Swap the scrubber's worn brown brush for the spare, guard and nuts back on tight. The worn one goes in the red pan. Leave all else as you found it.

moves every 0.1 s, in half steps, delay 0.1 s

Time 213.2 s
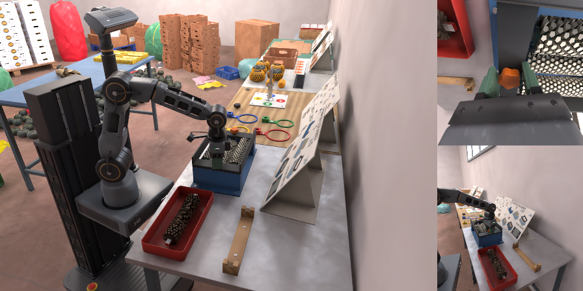C530 R499665497500600500493500600043e418588499

R500500500500394500500
R500500500500394502500
R500498500500394502500
R500500500502396500500
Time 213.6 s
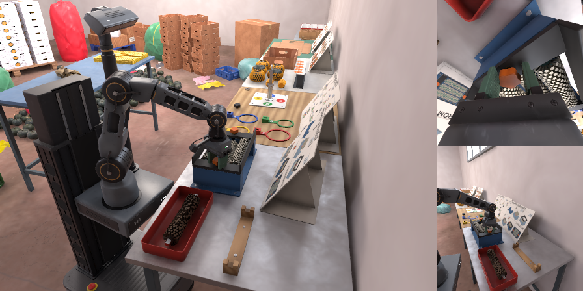C530 R499664497500600500424500564043e418588499

R500500498502400500500
R500500498500438500500
R500500500500480500500
hold
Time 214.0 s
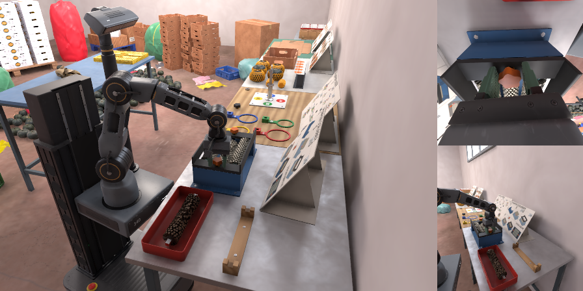C530 R499664496500600500401500513043e418588499

R500500500500500500460
R500500500500500500460
R500500500500500500460
hold
R500500500500500500464
